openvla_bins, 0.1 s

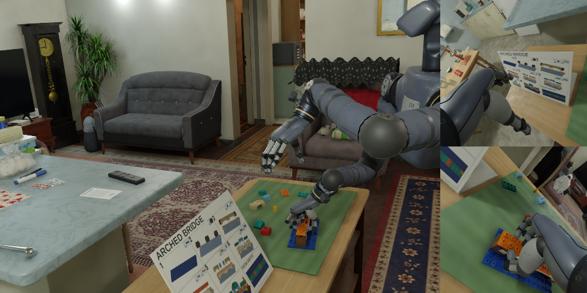R 289 299 1485, 7 96 28, -95 -2 31, 16, tips 17 25 107, 17 67 107, 7 45 63, -10 43 56, -22 42 51. L 178 49 1181, 6 96 29, 92 -17 34, 96, tips 15 12 123, 21 -106 124, 4 -106 125, -13 -107 122, -28 -104 102. Base. Camera 792, -6 -96 -29

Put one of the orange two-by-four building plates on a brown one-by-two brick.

128 128 128 128 127 127 1 128 128 128 128 128 128 128 128 128 128 128 128 128 128 128 128 128 128 128 128 128 255 128 128 128 128 128 128 128 128 128 128 128 128 128 128 128 128 128 128
